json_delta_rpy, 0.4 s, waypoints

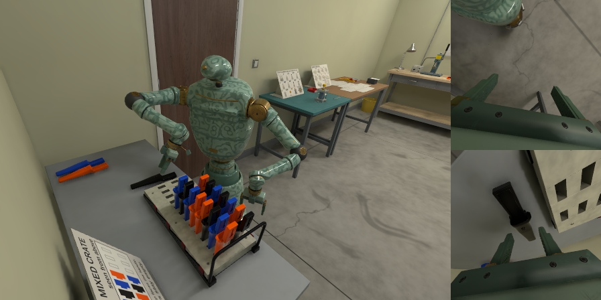R 488 -133 842, 41 -29 -86, 69 72 9, 52. L 339 327 627, 0 0 -100, 0 100 0, 110. Base. Camera 1264 505 1515, -81 -31 -49, -39 92 6

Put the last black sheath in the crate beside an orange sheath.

{"right": {"position": {"x": -37.6, "y": 12.9, "z": -7.5}, "rotation": {"roll": -7.7, "pitch": -1.1, "yaw": 6.4}}, "left": {"position": {"x": -0.1, "y": -0.1, "z": 0.2}}, "base": {"forward": 0.0, "left": -0.3, "turn_left": 0.0}}
